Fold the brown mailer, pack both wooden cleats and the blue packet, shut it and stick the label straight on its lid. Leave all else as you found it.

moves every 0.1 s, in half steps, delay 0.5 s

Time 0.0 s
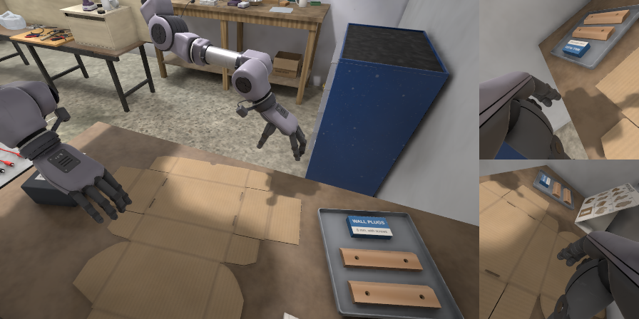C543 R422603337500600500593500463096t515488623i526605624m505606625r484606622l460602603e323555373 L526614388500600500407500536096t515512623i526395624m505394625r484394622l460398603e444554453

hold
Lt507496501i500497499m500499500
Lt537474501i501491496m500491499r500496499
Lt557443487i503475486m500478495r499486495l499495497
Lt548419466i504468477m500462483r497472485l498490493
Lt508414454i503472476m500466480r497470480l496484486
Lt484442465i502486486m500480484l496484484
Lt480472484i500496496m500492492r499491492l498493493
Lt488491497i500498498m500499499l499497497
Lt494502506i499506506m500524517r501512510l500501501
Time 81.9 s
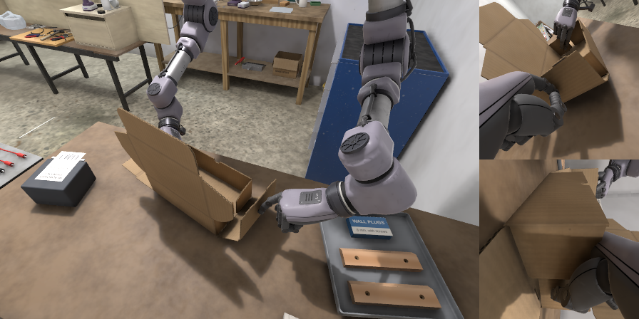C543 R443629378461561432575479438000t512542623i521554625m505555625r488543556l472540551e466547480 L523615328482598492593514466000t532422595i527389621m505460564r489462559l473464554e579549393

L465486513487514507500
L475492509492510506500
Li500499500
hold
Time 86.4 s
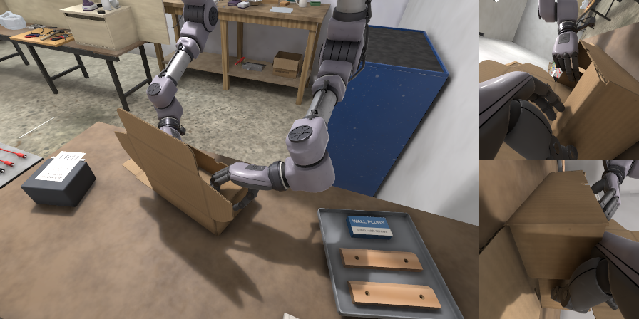C543 R443629378461561432575479438000t512542623i521554625m505555625r488543556l472540551e466547480 L490617347449583478577534446047t515483625i524419625m505424625r487424622l466423609e559554410

L503530500497500494500t501494499i500503499m500503499r500504500l501504500
L500532500500500494500i500503500
L500532500504500493500t501494499i500503500m500502500
L501530499508500491500t501493499i500504500m500502500r500501500l500501500
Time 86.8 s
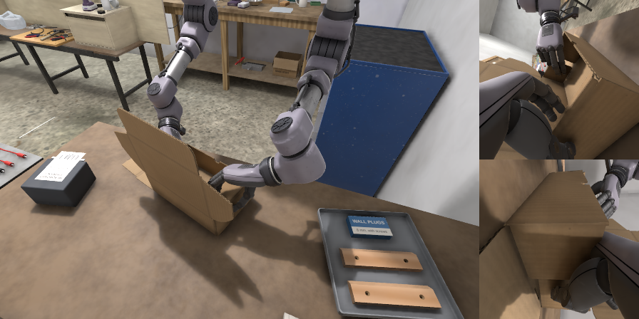C543 R443629378461561432575479438000t512542623i521554625m505555625r488543556l472540551e466547480 L490620347459587471581519444039t515478624i523422626m505426625r487426622l466426609e553554415

L506522497508500491500t501492499m500503500r500501500l500501500
L513512493506498494500t502491499i500504500m500504500r500502500l500502500
L514504494503498497500t502491498i500504499m500505499r500502500l501502500
Lt501492498i500506499m500507499l501503500
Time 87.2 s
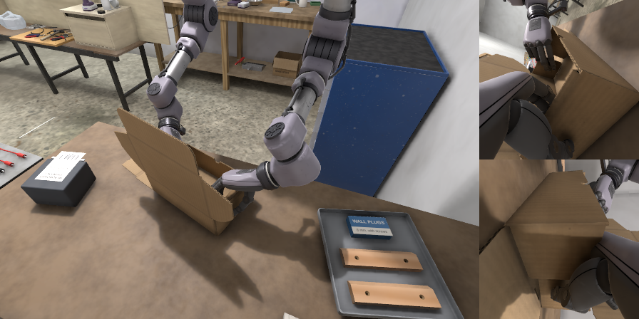C543 R443629378461561432575479438000t512542623i521554625m505555625r488543556l472540551e466547480 L490626347463588469581514443033t515476623i523426625m505429624r487431622l467430609e551554414

Lt501493499i499507499m500508498r500504499
Lt501493499m500508498r500504499
Lt501490498i499507499m500509498r500504499l500502500
Lt501489496i499508498m500509497r500504499l501503500
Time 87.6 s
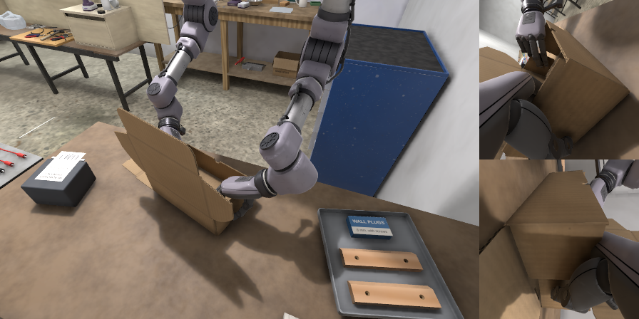C543 R443629378461561432575479438000t512542623i521554625m505555625r488543556l472540551e466547480 L491630346468591473582513444025t515470623i523429625m505431625r487432622l467431609e549554411

Lt501487496i499508498m500510497r500504499
Lt502486496i499509498m500510497r500504499l500501500
L504500499t502485496r500504499l500501500
Lt502483494i499509497m500511496r500504499
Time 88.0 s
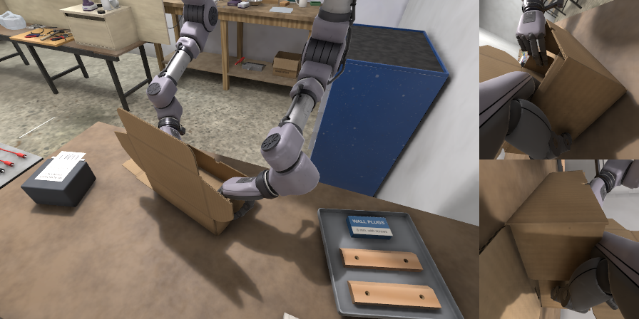C543 R443629378461561432575479438000t512542623i521554625m505555625r488543556l472540551e466547480 L492630346469591474582513445020t515467623i522432625m505433625r487433622l468434609e550554410

Lt503482494i499510497r500504499l500502500
Lt503481493i499511497m500512496r500505499
Lt503481493
L503498500t503479492i499511496m500512495l500503499
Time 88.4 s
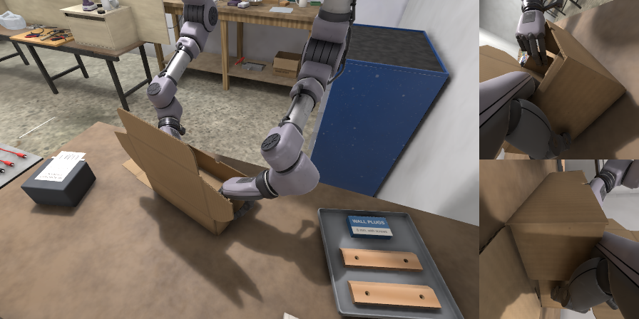C543 R443629378461561432575479438000t512542623i521554625m505555625r488543556l472540551e466547480 L492631346469591474582512445017t515466623i522435625m505435625r488434621l468436609e550554410

Lt503478491i499511496m500513494r500505498l500503499
hold
Lt504476490i499512496r500505498l499501500
Lt504476490m500513494l499501500
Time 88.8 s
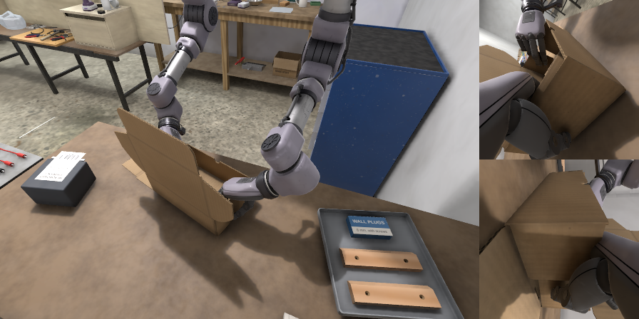C543 R443629378461561432575479438000t512542623i521554625m505555625r488543556l472540551e466547480 L492631345469591474582512445014t515465623i522436625m505436626r488435621l468436610e550554410

Lt504475489i499513495l499502500
Lt504474489m500514494l499502500
Lt505474488i499513495l499503500
Lt505473488i499514495r500505498l499503499
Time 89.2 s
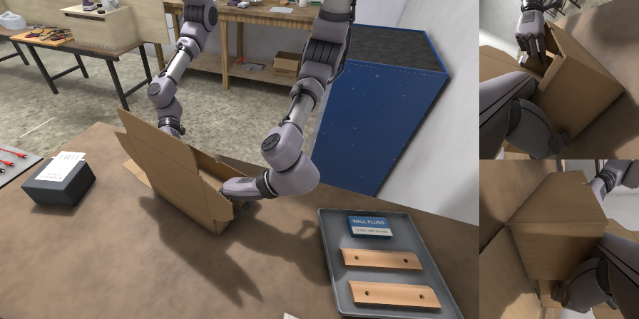C543 R443629378461561432575479438000t512542623i521554625m505555625r488543556l472540551e466547480 L492630345469591474582512445013t515464623i522437624m505437625r488436621l468436609e550554410

Lt505472487m500514493l499504499
Lt505471487i499514495m500515493l499503499
Lt505471486i499514495l499502500
Lt506470485i499515494r500505499l499502500
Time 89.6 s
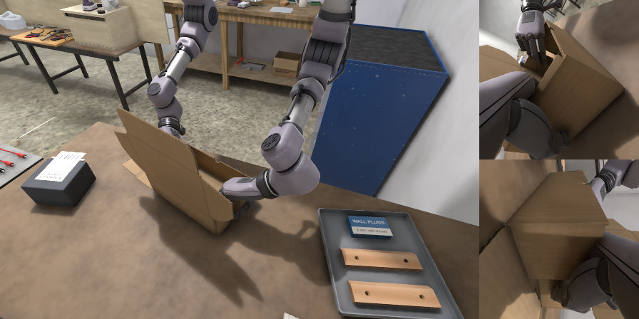C543 R443629378461561432575479438000t512542623i521554625m505555625r488543556l472540551e466547480 L492630345469591474582512444011t515464623i522438624m505437625r488436621l468436609e550554410

Lt506469485l498502500
Lt506469484i499516494m500516492r500506498l499503499
Lt506468483l498503499
Lt506467483r500507498l498503500
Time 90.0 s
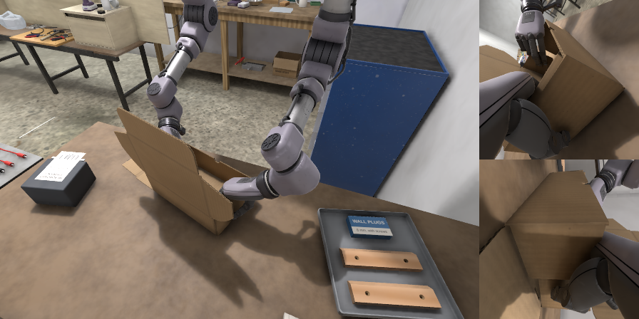C543 R443629378461561432575479438000t512542623i521554625m505555625r488543556l472540551e466547480 L492630345469591474582512444010t515463623i522438624m505438625r488436621l468436609e550554410

Lt506467482i499516493m500516492r500506498l498502500
Rt505517493 Ll498503500
R500510500t502508497i500496498m500495498 L500502503493498502500t506474488i499512495m500513493l498503499
R500506500t500499500i500501500m500499500 L500508506482496502500t505481493i500508497m500511495r500504499l498503500
